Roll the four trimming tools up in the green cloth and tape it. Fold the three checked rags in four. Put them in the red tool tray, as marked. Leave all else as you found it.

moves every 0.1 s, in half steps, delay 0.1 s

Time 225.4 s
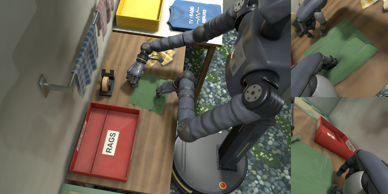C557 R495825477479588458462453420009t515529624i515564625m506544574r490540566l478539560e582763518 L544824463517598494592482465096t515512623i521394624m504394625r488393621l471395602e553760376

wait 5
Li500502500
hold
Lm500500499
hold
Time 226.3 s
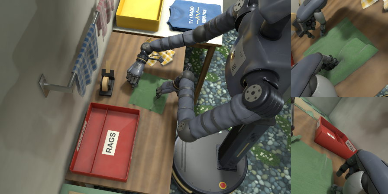C557 R495825477479588458462453420009t515529624i515564625m506544574r490540566l478539560e582763518 L544824463517598494592482465096t515512623i521395624m504394626r488393621l471395602e553760376

Li500502501
Li500504501
Li500505502m500500501
Li500506502
Li500506502
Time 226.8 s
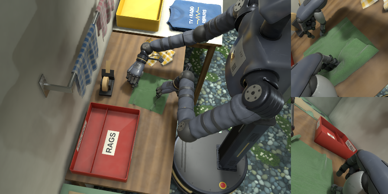C557 R495825477479588458462453420009t515529624i515564625m506544574r490540566l478539560e582763518 L544824463517598494592482465096t515512623i521397625m504394625r488393621l471395602e552760376

L500502500i500507502
hold
R504512499 L500502500
R504504499 L500496500i500505501
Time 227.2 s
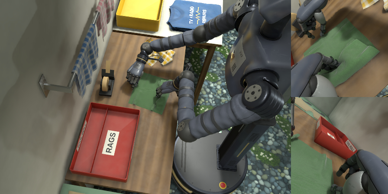C557 R495825477479588458462453420010t515529624i515564625m506544574r490540566l478539560e582763518 L544824463516598494592483465096t515512623i521400626m504394626r488393621l471395602e552760376

R504496499 L498490500e490492502
R504482501t500490501 L496482501500502500500
R503468505498500500500 L496478503501502504500i500501500
R510462518496496501500t500503499 L498476502501504506500i500493499
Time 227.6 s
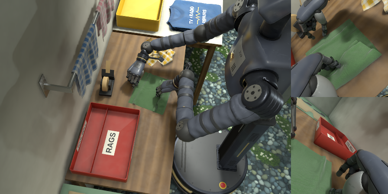C557 R495821477480588457462453421020t515519626i515564625m506544574r490540566l478539560e585763521 L543821463516599494592483464096t515512623i521405627m504394626r488393621l471395602e551759376

R519466533494494501500t500508499 L500478500504506507500i500490498
R528472549493492504500t500509499 L502482498504506509500i500492498
R535476562493492504500 L502484500504506509500
R538480568494492501500 L502486500504506509500
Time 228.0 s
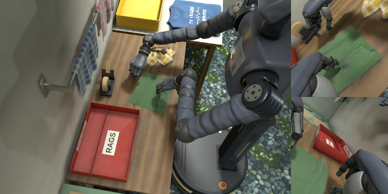C557 R500815485480586453466449421012t515527625i515564625m506544574r490540566l478539560e588762525 L543817463510599496591489460096t515512623i521395625m504394626r488393621l471395602e550758375

R540484567494492501500 L502488500504508509500
R539486563494492501500 L502488498507508513500i500499500
R538488556494494501500 L501486496509510516500
R537492552496494501500e518486527 L504486491512514518500
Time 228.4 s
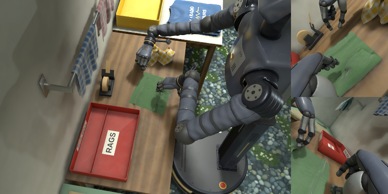C557 R509811500482584448471445421010t515528624i515564625m506544574r490540566l478539560e594759533 L543814463500600501589501454096t515512623i521395625m504394626r488393621l471395602e550758371

R538492547496494501500e518484527 L506486489513516522500
R538492547496494501500 L507486484513516524500
R538494545496494501500 L509486482515516522500e498494460
R535496540496494501500 L508488480514514520500e498492462
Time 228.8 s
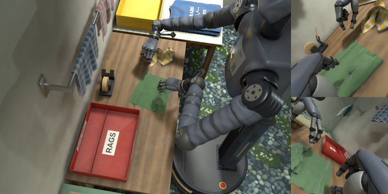C557 R517810510483582445475443422010t515528624i515564625m506544574r490540566l478539560e598756538 L544811460484598511581519445096t515512623i521396625m504394626r488393621l471395602e549757363

R529498533 L507490482511512516500
R521500522498498500500 L503494487506508511500
R513500514 L502498491504504507500
R506500507500498500500 L502498498503502504500
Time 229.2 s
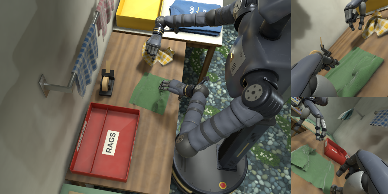C557 R522809515484581444477441422010t515528624i515564625m506544574r490540566l478539560e600755540 L545809458476596518575530441096t515512623i521396625m504394626r488393621l471395602e549756359

hold
hold
hold
hold
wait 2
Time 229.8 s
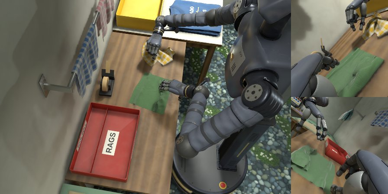C557 R522809516484581444477441422010t515528624i515564625m506544574r490540566l478539560e600755540 L545809458476595519575531441096t515512623i521396625m504394626r488393621l471395602e550756358

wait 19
Lt505498501i500496499m500499500
Lt532479502i502486494m500491499r499497499
Lt556448490i503477487m500481495r498486495l498496497
Lt553421470i505472480m500468487r497473487l494490493
Lt517412454i504474478m501465480r496473484l490483485
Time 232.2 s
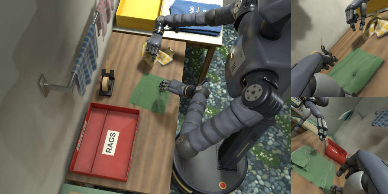C557 R522809516484581444477441422010t515528624i515564625m506544574r490540566l478539560e600755540 L545809458476595519575531441085t562478620i523378616m504379623r486384618l471394601e550756358

Lt484433461i503483484m501480488r497478482l491484484
Lm500490491r498488488l495492491
Li501496496m500494494l498497496
Lt494496498
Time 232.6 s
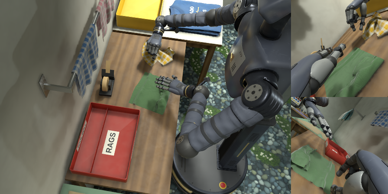C557 R522809516484581444477441422010t515528624i515564625m506544574r490540566l478539560e600755540 L545809458476595519575531441029t560399576i526360601m504351606r483357599l461379588e550756358

L504502499l499498497
L512506500502500502500i500499498l499498497
L522516500505498505500i499500500
L533528501506496509500
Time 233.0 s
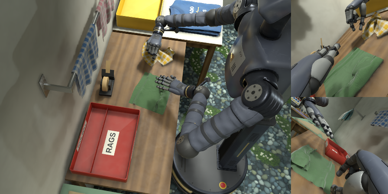C557 R522809516484581444477441422010t515528624i515564625m506544574r490540566l478539560e600755540 L546810458475595520575532442030t556396575i527356597m504346602r483356598l461379588e552758358

L539538502509496513500
L542546504511496516500e544532514
L537552503511496516500i501500500e542530518
L529554504511494516500e543530522
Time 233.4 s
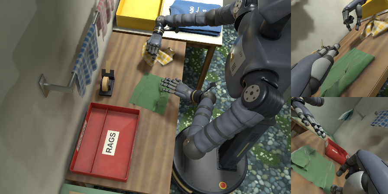C557 R522809516484581444477441422010t515528624i515564625m506544574r490540566l478539560e600755540 L553817458467591524573541446030t556396575i526356597m504346602r483356598l461379588e559763359

L519556504511494516500e541528522
L513556503511496514500e538522525
L505552503508498511500e527516523
L497548505e517510523
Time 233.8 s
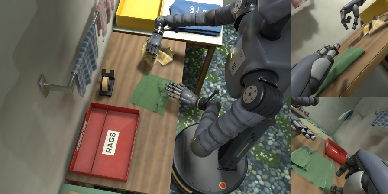C557 R522809516484581444477442422010t515528624i515564625m506544574r490540566l478539560e600755540 L557830459455584531569555453030t556396575i527356597m504346602r483356598l461379588e569769366

L493538504
L490526502
L494514501
L498504500
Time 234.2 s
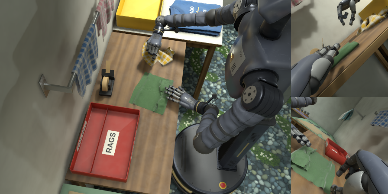C557 R522809516484581444477441422010t515528624i515564625m506544574r490540566l478539560e600755540 L556837460454583532568556454030t556396575i527356597m504346602r483356598l461379588e570770368

hold
hold
L494504501
L490508502
L489508504
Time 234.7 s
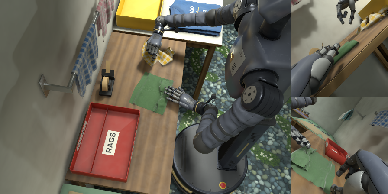C557 R522809516484581444477441422010t515528624i515564625m506544574r490540566l478539560e600755540 L555838460454583532569556454030t556396575i527356597m504346602r483356598l461379588e570770369

L489506504
L487506505
L489504504
L489504504
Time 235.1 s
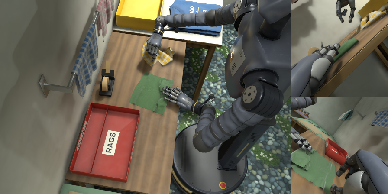C557 R522809516484581444477441422010t515528624i515564625m506544574r490540566l478539560e600755540 L553839461454583532569556454030t556396575i527356597m504346602r483356598l461379588e570770370

L487504505
L487504505
L487502505
L487502505
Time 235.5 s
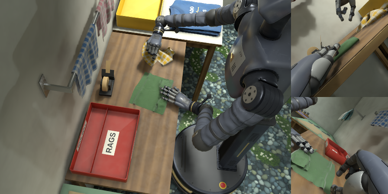C557 R522809516484581444477441422010t515528624i515564625m506544574r490540566l478539560e600755540 L550840462454583532569556454030t556396575i527356597m504346602r483356598l461379588e569770371

L487502505
L487502505
L487502505
L487502505
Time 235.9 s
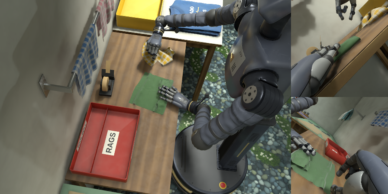C557 R522809516484581444477441422010t515528624i515564625m506544574r490540566l478539560e600755540 L547841463454583532569556454030t556396575i527356597m504346602r483356598l461379588e568770372

L487500505
hold
L498500500
hold
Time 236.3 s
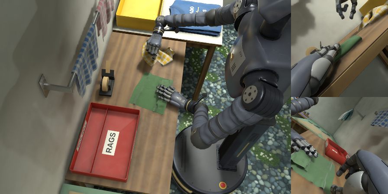C557 R522809516484581444477441422010t515528624i515564625m506544574r490540566l478539560e600755540 L545841464454583532569556454030t556396575i527356597m504346602r483356598l461379588e568769373

hold
hold
L498502500
L495504503
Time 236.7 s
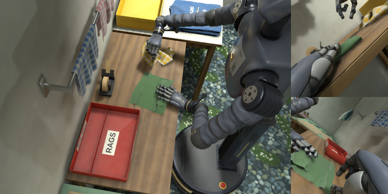C557 R522809516484581444477441422010t515528624i515564625m506544574r490540566l478539560e600755540 L545841464454583532569556454030t556396575i527356597m504346602r483356598l461379588e568769373

L493506504
L491506504
L490504502498500498500
L491504504
